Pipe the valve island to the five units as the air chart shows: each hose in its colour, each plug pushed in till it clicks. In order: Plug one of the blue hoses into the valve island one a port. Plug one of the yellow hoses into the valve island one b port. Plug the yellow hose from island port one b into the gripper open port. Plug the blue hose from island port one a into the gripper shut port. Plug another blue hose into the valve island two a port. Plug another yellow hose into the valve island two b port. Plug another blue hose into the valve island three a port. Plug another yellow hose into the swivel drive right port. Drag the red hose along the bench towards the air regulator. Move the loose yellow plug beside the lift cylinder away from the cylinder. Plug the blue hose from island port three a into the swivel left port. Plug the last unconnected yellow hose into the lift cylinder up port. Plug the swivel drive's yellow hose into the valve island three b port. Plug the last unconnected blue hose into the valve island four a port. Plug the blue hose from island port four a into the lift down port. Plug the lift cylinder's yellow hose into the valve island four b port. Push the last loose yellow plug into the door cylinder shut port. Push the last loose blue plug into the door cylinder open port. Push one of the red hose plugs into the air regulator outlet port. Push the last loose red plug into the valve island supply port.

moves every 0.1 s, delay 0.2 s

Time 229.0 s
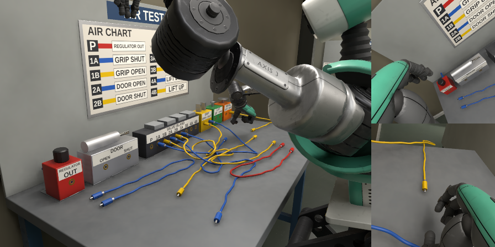C516 R559586554485593534591500541020t517522606i517572607m507543574r490540566l479539560e626534526 L476481413501600499583499445096t515512623i521394624m504394625r487393622l472396602e499497346

R488500487499519500500e466483495
R487499488499519500500e468485493
R487500487499519500500e469489492
R487501486499519500500e472495492
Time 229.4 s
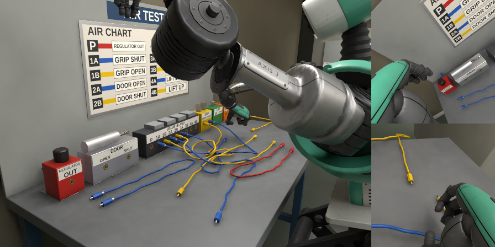C516 R554586548495593537599500514020t517522606i517572607m507543574r490540566l479539560e612525524 L476481413501600499583499445096t515512623i521394624m504394625r487393622l472396602e499496346

R485502485500519500500e472496490
R481509481500516500500e469495487
R477513476499511501500e466495485
R480515478499506500500e473498486
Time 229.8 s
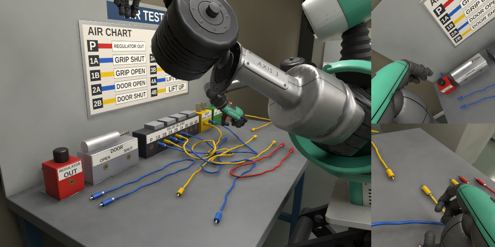C516 R549587543505593537599500487020t517522606i517572607m507543574r490540566l479539560e600522521 L476481413501600499583499445096t515512623i521394624m504394625r487393622l472396602e499497346

R485511484
R493507492
hold
hold
